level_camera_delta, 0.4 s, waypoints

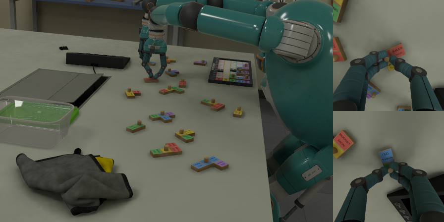R -55 509 1984, 0 100 -1, -50 0 -87, 2, tips 0 -10 146, 12 10 147, -12 9 147. L -17 509 1726, 0 100 -1, -98 0 20, 2, tips 0 10 146, 12 -10 147, -12 -9 147. Base. Camera 539, 2 36 93, 100 -7 0

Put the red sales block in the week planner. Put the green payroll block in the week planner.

R516471504500500500498t500502499i500499499m500499499 L513466505500512500498t500497499i500503500m500502499 B500500500
